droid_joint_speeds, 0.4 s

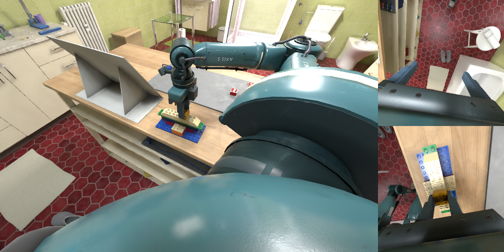R joints 65 79 -66 124 -94 93 29, 353 -332 93, 0 0 -100, 28 -96 0, 31. L joints 113 16 -98 30 -77 108 -150, 611 239 317, 0 0 -100, -25 97 0, 110. Torso joints 397. Base. Head -48 49. Camera 81 -58 462, 44 -48 -76, -74 -67 0

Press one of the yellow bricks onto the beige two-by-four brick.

[-0.02, 0.01, -0.01, 0.00, -0.02, -0.03, -0.01, 1.00, 0.00, 0.00, 0.00, -0.01, 0.00, 0.00, 0.00, 0.00, 0.000, 0.000, 0.000, 0.000, 0.00, 0.00]
